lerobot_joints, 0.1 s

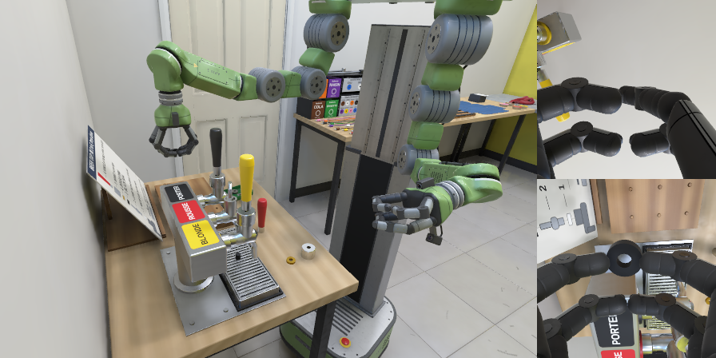R joints 9 23 56 31 123 143 -47, 609 -288 267, 0 -1 -100, -94 33 0, 21, tips 18 -19 131, 18 17 130, -18 8 128, -18 -8 128. L joints 40 -10 -2 122 93 -80 -151, 520 281 293, 92 -36 -16, 40 85 35, 0, tips 0 0 146, 18 -11 108, -18 -11 108, -18 11 108. Torso joints 832. Base. Camera 997 455 605, -64 -62 -45, -71 70 4
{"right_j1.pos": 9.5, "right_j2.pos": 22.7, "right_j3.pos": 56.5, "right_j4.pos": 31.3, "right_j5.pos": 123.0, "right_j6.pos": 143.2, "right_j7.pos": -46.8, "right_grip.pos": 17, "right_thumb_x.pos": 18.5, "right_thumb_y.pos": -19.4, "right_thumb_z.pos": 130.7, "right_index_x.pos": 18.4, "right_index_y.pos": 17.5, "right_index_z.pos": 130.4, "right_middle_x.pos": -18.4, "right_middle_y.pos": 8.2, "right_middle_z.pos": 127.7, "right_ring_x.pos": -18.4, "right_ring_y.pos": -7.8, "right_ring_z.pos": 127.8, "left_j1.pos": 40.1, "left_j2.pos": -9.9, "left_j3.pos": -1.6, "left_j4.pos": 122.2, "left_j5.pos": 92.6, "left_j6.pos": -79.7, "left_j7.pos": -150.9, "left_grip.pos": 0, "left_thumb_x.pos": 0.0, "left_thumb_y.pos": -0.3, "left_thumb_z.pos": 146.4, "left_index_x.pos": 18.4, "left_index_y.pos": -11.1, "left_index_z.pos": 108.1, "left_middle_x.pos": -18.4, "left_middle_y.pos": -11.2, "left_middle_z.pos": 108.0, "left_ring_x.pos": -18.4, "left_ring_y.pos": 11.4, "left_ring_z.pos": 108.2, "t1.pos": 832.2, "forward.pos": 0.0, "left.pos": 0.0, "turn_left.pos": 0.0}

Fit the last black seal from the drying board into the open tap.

{"right_j1.pos": 4.1, "right_j2.pos": 32.8, "right_j3.pos": 46.7, "right_j4.pos": 32.2, "right_j5.pos": 121.2, "right_j6.pos": 146.0, "right_j7.pos": -24.9, "right_grip.pos": 5, "right_thumb_x.pos": 18.5, "right_thumb_y.pos": -14.2, "right_thumb_z.pos": 128.3, "right_index_x.pos": 18.4, "right_index_y.pos": 9.8, "right_index_z.pos": 127.3, "right_middle_x.pos": -18.4, "right_middle_y.pos": 8.7, "right_middle_z.pos": 127.0, "right_ring_x.pos": -18.4, "right_ring_y.pos": -7.5, "right_ring_z.pos": 127.0, "left_j1.pos": 40.2, "left_j2.pos": -9.9, "left_j3.pos": -1.6, "left_j4.pos": 122.2, "left_j5.pos": 92.8, "left_j6.pos": -79.8, "left_j7.pos": -150.9, "left_grip.pos": 0, "left_thumb_x.pos": 0.3, "left_thumb_y.pos": -0.9, "left_thumb_z.pos": 146.2, "left_index_x.pos": 18.4, "left_index_y.pos": -11.7, "left_index_z.pos": 108.7, "left_middle_x.pos": -18.4, "left_middle_y.pos": -11.8, "left_middle_z.pos": 107.8, "left_ring_x.pos": -18.4, "left_ring_y.pos": 11.4, "left_ring_z.pos": 108.7, "t1.pos": 832.2, "forward.pos": 0.0, "left.pos": 0.0, "turn_left.pos": 0.0}
